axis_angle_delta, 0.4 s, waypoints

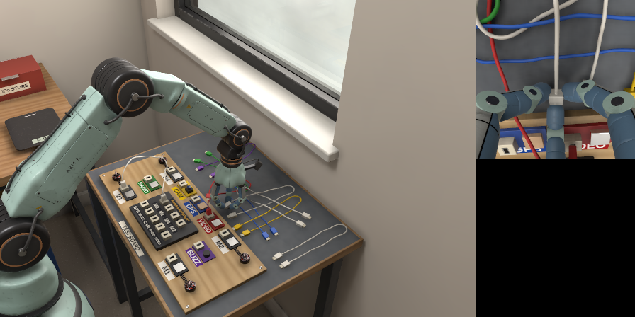R 487 -158 26, -7 3 -100, -83 -55 4, 14, tips 0 -13 146, 12 8 146, -15 8 147. Base. Camera -279 -744 934, 64 46 -61, 58 -81 0

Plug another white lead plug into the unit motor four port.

position: 0.0 0.0 1.9; gripper: 0.0; thumb: 0.0 1.0 -0.5; index: -1.3 -0.8 -0.7; middle: 1.5 -0.9 -0.8
base: 0.0 0.0 0.0
